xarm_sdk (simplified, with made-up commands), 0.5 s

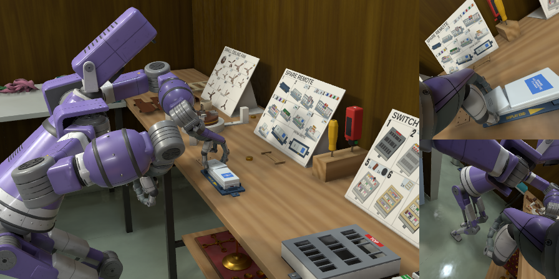R 168 -439 138, 0 0 -100, -17 99 0, 0, tips 17 38 105, 20 54 107, 7 45 62, -10 43 55. L 503 -52 46, 1 1 -100, -98 -20 -2, 49, tips 15 -13 124, 23 -77 125, 7 -77 125, -10 -41 58. Base. Camera -75 -1527 696, 34 88 -34, 93 -37 -3
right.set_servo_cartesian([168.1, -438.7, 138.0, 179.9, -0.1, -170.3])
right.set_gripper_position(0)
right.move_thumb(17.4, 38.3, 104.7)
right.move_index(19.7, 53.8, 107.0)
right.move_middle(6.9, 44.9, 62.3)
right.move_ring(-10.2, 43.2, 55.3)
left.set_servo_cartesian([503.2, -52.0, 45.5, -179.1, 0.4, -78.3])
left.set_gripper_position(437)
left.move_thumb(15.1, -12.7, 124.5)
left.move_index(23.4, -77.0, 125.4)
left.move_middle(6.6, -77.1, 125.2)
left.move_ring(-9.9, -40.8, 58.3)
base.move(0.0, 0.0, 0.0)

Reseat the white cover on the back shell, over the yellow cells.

right.set_servo_cartesian([168.0, -438.6, 138.0, 179.9, 0.0, -170.3])
right.move_thumb(19.2, 52.2, 96.4)
right.move_index(22.5, 41.3, 98.7)
right.move_middle(6.1, 44.1, 63.2)
right.move_ring(-10.2, 42.8, 56.2)
left.set_servo_cartesian([503.9, -51.9, 55.9, -179.1, 0.4, -78.8])
left.set_gripper_position(306)
left.move_thumb(16.1, -26.1, 123.3)
left.move_index(23.4, -70.0, 124.4)
left.move_middle(6.4, -69.0, 123.4)
left.move_ring(-9.9, -41.5, 56.9)
base.move(-0.1, -0.1, 0.0)
